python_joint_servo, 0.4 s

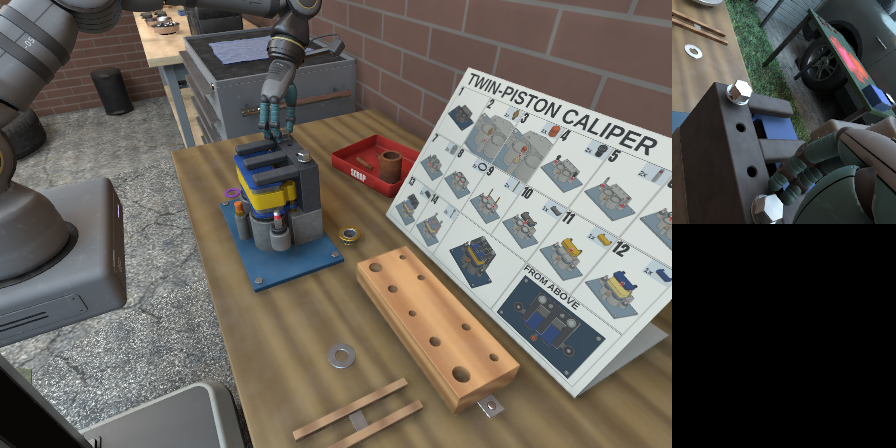R joints -35 52 -39 61 8 107 142, 486 53 175, 0 0 -100, -79 -61 0, 29, tips 13 19 104, 20 60 105, 4 59 106. Torso joints 591. Base. Camera 305 -563 457, 32 72 -62, 90 -43 -3
arm.servo_j([-0.609, 0.900, -0.687, 1.064, 0.141, 1.862, 2.476])
arm.gripper.move(0.029)
arm.move_thumb(0.013, 0.019, 0.104)
arm.move_index(0.020, 0.060, 0.105)
arm.move_middle(0.004, 0.059, 0.106)
torso.move(0.591)
base.move(0.000, 0.000, 0.000)

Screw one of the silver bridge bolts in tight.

arm.servo_j([-0.688, 0.826, -0.685, 1.191, 0.025, 1.725, 2.322])
arm.gripper.move(0.030)
arm.move_thumb(0.013, 0.018, 0.104)
arm.move_index(0.021, 0.060, 0.105)
arm.move_middle(0.005, 0.060, 0.106)
